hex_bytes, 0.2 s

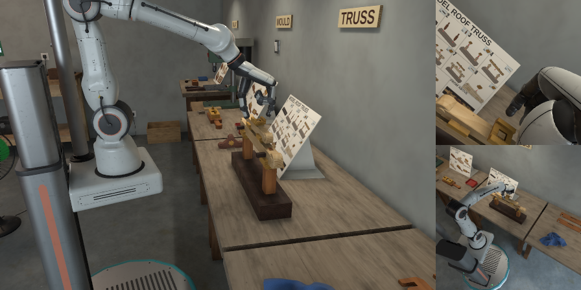R 139 293 1082, 3 100 -1, 98 -2 18, 38, tips 21 25 176, 22 107 178, 9 62 105, -14 57 93, -30 55 85. Base. Camera 592, -1 36 93, 100 2 0

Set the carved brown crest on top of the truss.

93C7C978F77978669FB8D800800800800800800800800800800800800800800800800800800
